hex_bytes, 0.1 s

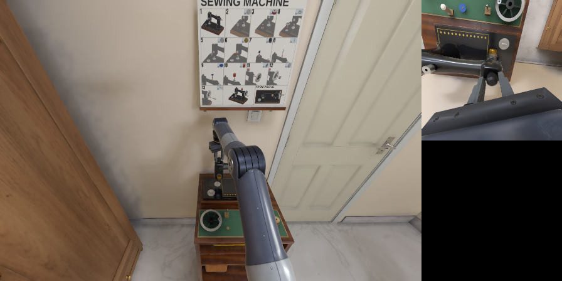R 50 536 652, 1 100 -1, -91 0 -40, 31. Base. Head 0 32. Camera 810, 0 53 85, 100 0 0

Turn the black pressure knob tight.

7FC8068028018047CBABC800800800800800
